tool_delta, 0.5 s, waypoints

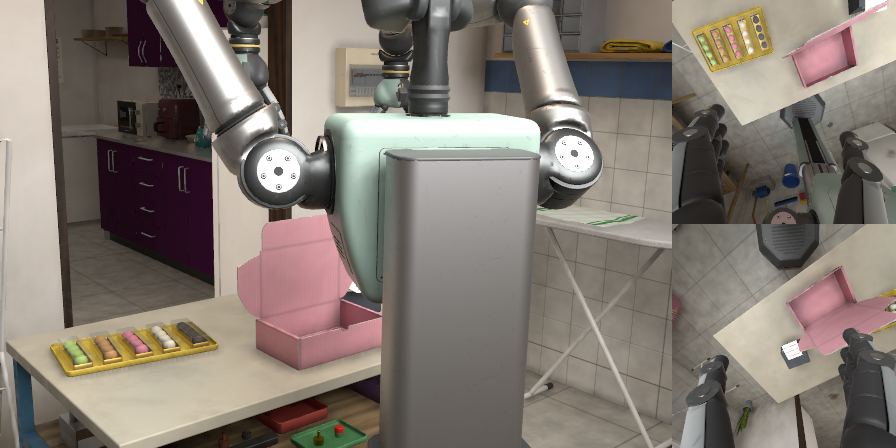R 129 181 1685, 0 100 0, -98 0 -18, 126, tips 0 -75 145, 23 74 147, 0 74 147, -23 74 147. L -174 134 1502, 0 100 0, 98 0 18, 126, tips 0 76 145, 23 -74 147, 0 -74 147, -23 -74 147. Base. Camera 1484, 0 21 98, 100 -1 0

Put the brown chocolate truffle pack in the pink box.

R500499500500500500500 L511490517498500477495t500493500i500507500m500507500r500507500 B500501500
